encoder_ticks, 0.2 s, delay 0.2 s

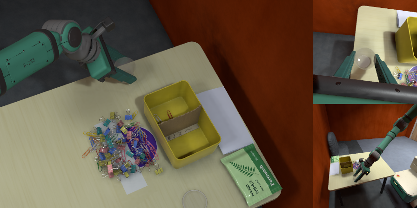R joints -119 -33 75 70 5 -40 -127, 664 -39 37, 57 -4 -82, -6 -100 0, 55. Camera 371 -685 1224, 24 39 -89, 91 -41 7
688,1669,2900,2849,2105,1596,608,55

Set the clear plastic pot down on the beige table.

688,1669,2900,2849,2105,1596,608,72
